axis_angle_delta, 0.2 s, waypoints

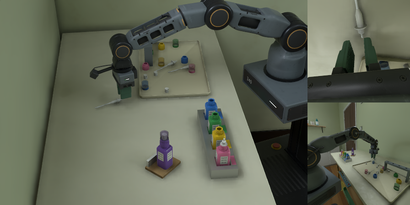R 673 -81 44, -1 -1 -100, -1 -100 1, 21. Base. Camera 1086 1373 1082, -27 -76 -58, -93 36 -3

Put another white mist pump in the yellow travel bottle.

position: 0.1 -0.2 -0.1; rotation: -0.49 -0.02 0.87 0.1
base: 0.0 0.0 0.0
